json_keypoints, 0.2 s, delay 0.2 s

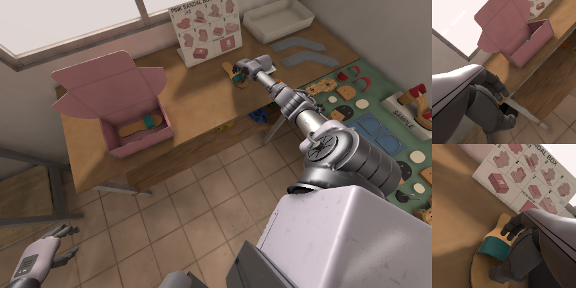R 481 -729 855, 13 -6 -99, 90 -41 14, 63, tips 15 8 124, 24 86 126, 5 85 125, -14 85 122, -36 83 109. L 509 297 1015, 15 -4 -99, -75 65 -14, 36, tips 15 -21 124, 23 -73 125, 5 -73 125, -13 -73 122, -34 -73 110. Base. Camera 191 -46 1591, 20 -30 -93, -83 -56 0
{"right": {"points": [465.5, -722.6, 974.2, 443.7, -712.3, 849.5, 518.7, -746.2, 861.4], "thumb": [15.0, 7.7, 124.3], "index": [24.1, 86.3, 125.5], "middle": [5.0, 85.4, 125.5], "ring": [-14.2, 85.3, 121.6], "little": [-35.7, 83.5, 109.2]}, "left": {"points": [491.7, 301.9, 1133.5, 488.0, 315.2, 1011.0, 530.3, 278.8, 1018.7], "thumb": [15.4, -21.3, 124.1], "index": [22.8, -72.7, 125.0], "middle": [5.0, -72.5, 125.0], "ring": [-13.1, -72.9, 121.7], "little": [-33.6, -73.4, 109.6]}, "base": [0.0, 0.0, 0.000]}

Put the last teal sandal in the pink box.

{"right": {"points": [466.5, -722.1, 968.2, 451.0, -715.0, 844.5, 513.6, -743.3, 854.5], "thumb": [15.0, 14.2, 124.3], "index": [23.8, 78.9, 125.5], "middle": [5.0, 77.3, 125.5], "ring": [-13.9, 77.2, 121.6], "little": [-34.0, 76.2, 109.5]}, "left": {"points": [492.0, 301.7, 1133.7, 488.4, 314.9, 1011.2, 530.5, 278.7, 1018.9], "thumb": [15.0, -22.2, 124.4], "index": [23.1, -72.0, 125.0], "middle": [5.0, -72.2, 125.3], "ring": [-13.4, -72.4, 121.8], "little": [-33.2, -73.3, 109.6]}, "base": [0.0, 0.1, 0.000]}
